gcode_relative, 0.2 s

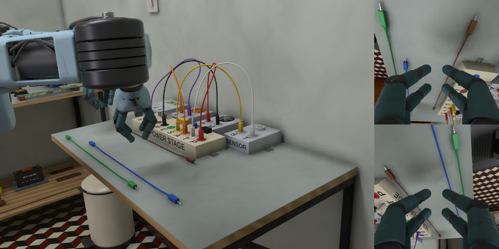R 380 -154 912, 14 28 -95, -95 32 -5, 17, tips 19 -17 131, 19 17 131, -19 17 131, -19 -17 131. L 444 211 912, 8 -30 -95, 98 19 3, 17, tips 18 17 131, 19 -17 131, -19 -17 131, -19 17 131. Base. Camera -4 -941 1199, 54 78 -30, 81 -58 -7

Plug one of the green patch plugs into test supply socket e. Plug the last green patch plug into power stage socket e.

T1 G91 G1 X-22.1 Y-13.1 Z-7.8 A-3.8 B1.6 C7.0 S17.8
T2 G91 G1 X-46.5 Y7.7 Z-9.3 A3.9 B1.3 C-4.2 S17.6
